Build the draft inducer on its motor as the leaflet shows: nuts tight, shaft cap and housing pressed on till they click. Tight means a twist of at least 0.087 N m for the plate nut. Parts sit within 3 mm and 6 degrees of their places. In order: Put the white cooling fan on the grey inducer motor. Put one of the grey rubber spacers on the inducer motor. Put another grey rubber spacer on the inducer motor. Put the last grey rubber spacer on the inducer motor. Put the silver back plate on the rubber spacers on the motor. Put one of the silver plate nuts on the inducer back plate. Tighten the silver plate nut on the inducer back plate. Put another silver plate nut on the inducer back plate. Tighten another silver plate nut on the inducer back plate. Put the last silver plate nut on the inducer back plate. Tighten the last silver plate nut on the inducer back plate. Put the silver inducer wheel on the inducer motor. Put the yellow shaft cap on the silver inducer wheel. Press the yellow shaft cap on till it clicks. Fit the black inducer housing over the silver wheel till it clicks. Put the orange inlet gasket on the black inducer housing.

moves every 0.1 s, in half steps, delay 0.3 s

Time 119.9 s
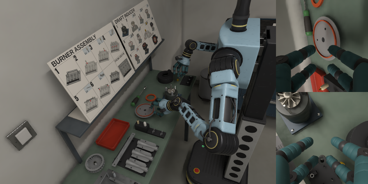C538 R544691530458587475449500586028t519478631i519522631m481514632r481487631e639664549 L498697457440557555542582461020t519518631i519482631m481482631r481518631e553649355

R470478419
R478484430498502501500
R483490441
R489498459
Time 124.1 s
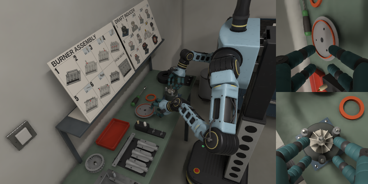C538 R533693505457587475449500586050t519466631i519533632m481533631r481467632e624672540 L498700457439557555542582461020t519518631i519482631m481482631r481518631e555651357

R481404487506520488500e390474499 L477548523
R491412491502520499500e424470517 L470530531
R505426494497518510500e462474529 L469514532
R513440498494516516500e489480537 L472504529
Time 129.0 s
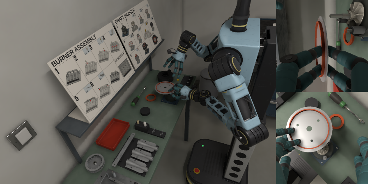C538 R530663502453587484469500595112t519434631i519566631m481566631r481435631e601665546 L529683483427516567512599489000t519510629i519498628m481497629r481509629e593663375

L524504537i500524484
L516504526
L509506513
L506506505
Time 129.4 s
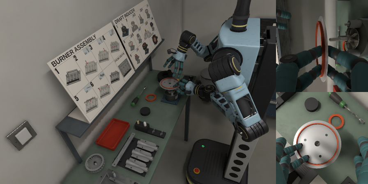C538 R530663502453587484469500595112t519434631i519566631m481566631r481435631e601665546 L536684491426516565511599489000t519510629i519498628m481497629r481509629e596666383

L503504500
hold
hold
hold
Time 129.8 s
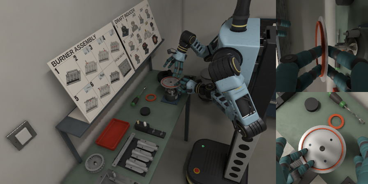C538 R530663502453587484469500595112t519434631i519566631m481566631r481435631e601665546 L537684494426516565511599489000t519510629i519498628m481497629r481509629e596667384

L502508499502496499500
L503518500502492496500
L503524500
L503526500
L502532499
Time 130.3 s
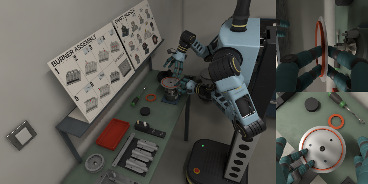C538 R530663502453587484469500595112t519434631i519566631m481566631r481435631e601665546 L537685494426516565512599489000t519510629i519498628m481497629r481509629e596667385

L502534499
L502532499
L502528499
L502518499
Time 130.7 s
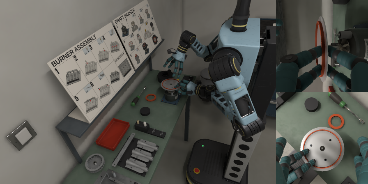C538 R530663502453587484469500595112t519434631i519566631m481566631r481435631e601665546 L537690494424517563514599490000t519510629i519498628m481497629r481509629e594668386

L502512499i500523485r500471481
hold
hold
hold
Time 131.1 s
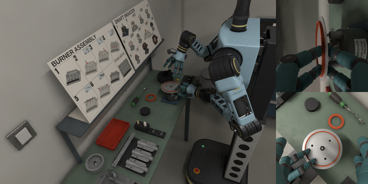C538 R530663502453587484469500595112t519434631i519566631m481566631r481435631e601665546 L537694494424517563514599490000t519510629i519498628m481497629r481509629e592669386

hold
L503500498
L503502498
L503506498
L502508499
L502510499
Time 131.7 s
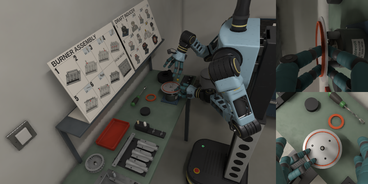C538 R530663502453587484469500595112t519434631i519566631m481566631r481435631e601665546 L537695494424517563514599490000t519510629i519498628m481497629r481509629e592669386

L502510499
L502510499
L502510499
hold
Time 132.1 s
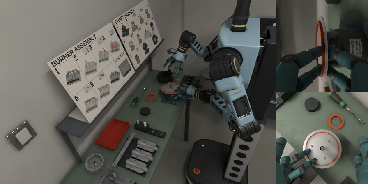C538 R530663502453587484469500595112t519434631i519566631m481566631r481435631e601665546 L538697494424517563514599490000t519510629i519498628m481497629r481509629e592669386

hold
hold
L502502499t500488494i500518489m500521487r500477486
Lt500496498i500506497m500507496r500492496
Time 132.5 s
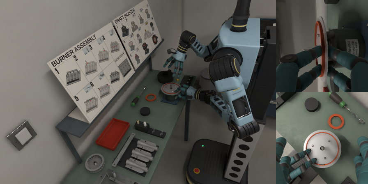C538 R530663502453587484469500595112t519434631i519566631m481566631r481435631e601665546 L538698494424516563514599491000t519510629i519498628m481497629r481509629e591669386

Lt500501500i500499500m500499500r500501500
Lt500503500i500497500m500497500r500503500
Lt500505500i500496500m500496500r500505500
Lt500504500
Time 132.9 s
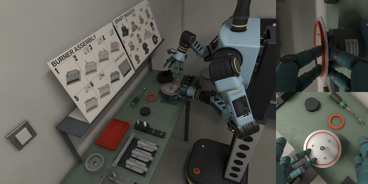C538 R530663502453587484469500595112t519434631i519566631m481566631r481435631e601665546 L538698494424516563513599491000t519510629i519497629m481496629r481509629e591669386

Lt500501500
Lt500498500r500501500
hold
L509498491498500501500
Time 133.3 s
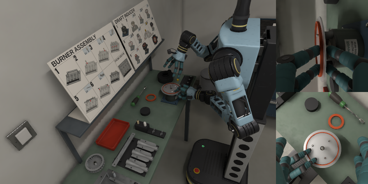C538 R530663502453587484469500595112t519434631i519566631m481566631r481435631e601665546 L538698494424517563514599490006t519515629i519492629m481491629r481514630e591669386

L517498486
L529500475
L537500469498500501500
L544500465i500502499m500502499
L542500466
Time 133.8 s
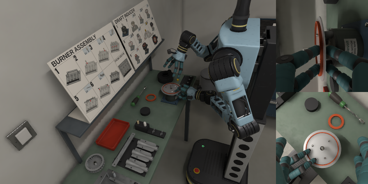C538 R530663502453587484469500595112t519434631i519566631m481566631r481435631e601665546 L539698493424517563513599490006t519513629i519491630m481490630r481514630e591669385

L529500475t500502501i500495501m500495501r500502501
L517500486t500504501i500492501m500493501r500503501
Lt500504502i500492502m500492502
Lt500503501i500494501
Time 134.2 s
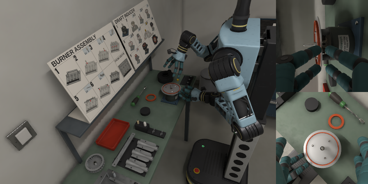C538 R530663502453587484469500595112t519434631i519566631m481566631r481435631e601665546 L545698488424517563513599489005t519513629i519492629m481491629r481514630e592666380

Lt500502501r500502501
hold
Lm500499500
hold
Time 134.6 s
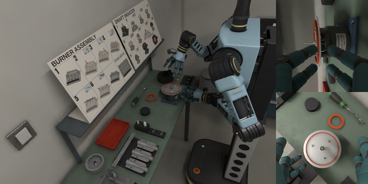C538 R530663502453587484469500595112t519434631i519566631m481566631r481435631e601665546 L546698487424517563513599489017t519517631i519483631m481483631r481517631e592666380

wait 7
R509510513504504488500t500506500i500494500m500494500r500505500e493488515 L484492487505496489500t500506500i500494500m500494500r500506500
R518524529509510474500t500512500i500488500m500488500r500511500e487476531 L462484473510490479500t500518500i500482500m500482500r500518500
R531540551513518459500t500512500r500511500e489460554 L435472455518482463500t500529500i500471500m500471500r500529500e524476478
R543552568513526452500t500511499i500490499m500489499r500510499e498448570 L412466444524474451500t500533500i500463500m500463500r500537500e532474480
R557560582512532450500t500511499i500490499m500490499r500510499e520440581 L394466435530464442500t500531500i500469500m500469500r500531500e531478488
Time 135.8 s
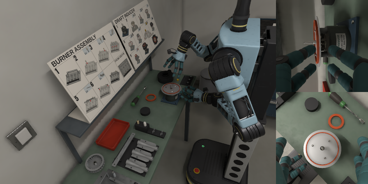C538 R530664503455588485470500595110t519437631i519563632m481563632r481437632e601664548 L545698486424518562515598490024t519520631i519480631m481480631r481520631e593665379

R569566588508536453500t500512494i500489499m500489498r500511499e542436588 L380468433534458437500i500478500m500478500r500523499e516492501
R577568590504538461500t500514488i500488493m500488491r500512493e565430589 L370476437538450432500t500512500i500486499m500487499r500513499e494514519
R584570588501538467500t500517483i500487487m500485486r500513487e580426583 L363484447540446428500t500505499m500493499e471536539
R585570587501540473500t500514485i500484482m500484483r500517482e594436568 L363490464542440424500e452554570
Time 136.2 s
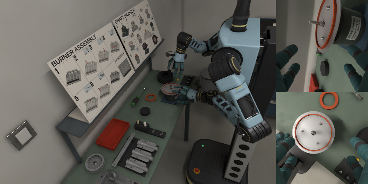C538 R537672514476597496483500599081t519453631i519550631m481549631r481450631e603655560 L531694478422531555541591506098t519558632i519444632m481444632r481557632e596662376

R588570585498538477500t500510489i500487485m500487486r500514485e603444550 L367488478541438420500t500501500i500499500e436564601
R587570583499538481500t500508494i500490489m500491490r500510489 L384474488538442418500
R588572580499538484500t500509497i500491493m500492494r500509493 L403460490530448418500
R584568575498536487500t500503499i500492496m500492497r500508496 L428442487525460421500
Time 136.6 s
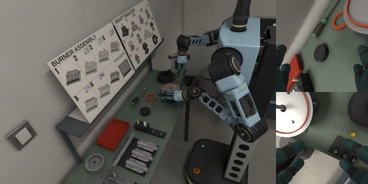C538 R550684528493600500504500600045t519472613i519533618m481532617r481467618e617645571 L509692469424551540565565540112t519566631i519434631m481435631r481566631e590669384

R578566570498534490500i500497499m500498499r500503499 L447430481521468429500
R572562562499530491500t500505498i500495497m500495497r500505497 L466426475518478441500
R566558556498528494500t500503500i500496500m500496500r500504500 L478432472511484453500
R556552549499524496500t500504498i500493496m500493496r500507496 L486444473508488465500
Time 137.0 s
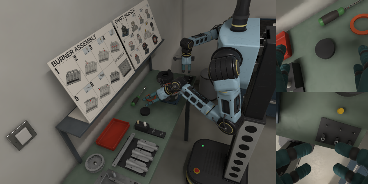C538 R564695540502600499524500597027t519479609i519523609m481522610r481478609e633637575 L494687467442575532570526567112t519566631i519434631m481434631r481566632e577676405

R549546542499522496500t500500501i500498501m500498501r500502501 L494456477504490475500
R540542533500516497500t500504498i500495497m500495497r500505497 L497472485
R531538527500514497500t500499502i500501502m500501502r500499502
R521530517t500499501m500501501
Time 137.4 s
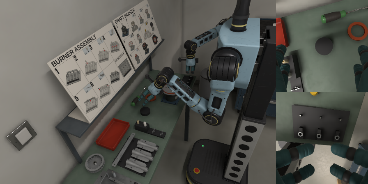C538 R574704549505600497539500592019t519482608i519518608m481518608r481483608e641629576 L490677463459585533567503574112t519566631i519434631m481434631r481566632e566676418

R513524508
R506516501500502500500
R502510499
hold
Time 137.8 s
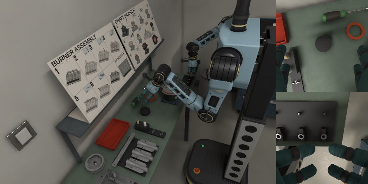C538 R579710554507600497545500589019t519482609i519517609m481517609r481483609e643627576 L490674462462587533566500576112t519566631i519434631m481434631r481566632e564676419

hold
R500500497
hold
hold
